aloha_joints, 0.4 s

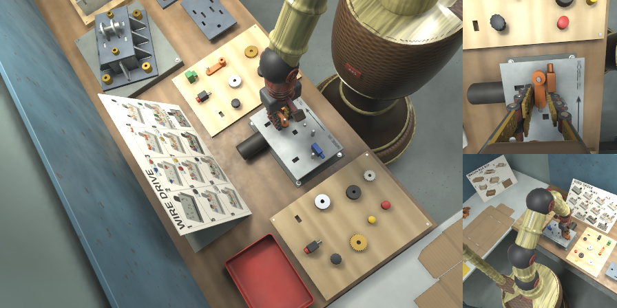R joints 2 10 35 106 0 28 99, 498 -16 63, 0 0 -100, -98 20 0, 27. Torso joints 268. Camera 776 287 1007, -11 -33 -94, -72 68 -15
[0.036, 0.179, 0.610, 1.852, 0.001, 0.494, 1.733, 0.20, 0.268]

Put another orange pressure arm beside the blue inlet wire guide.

[0.035, 0.147, 0.592, 1.866, 0.000, 0.531, 1.734, 0.20, 0.268]
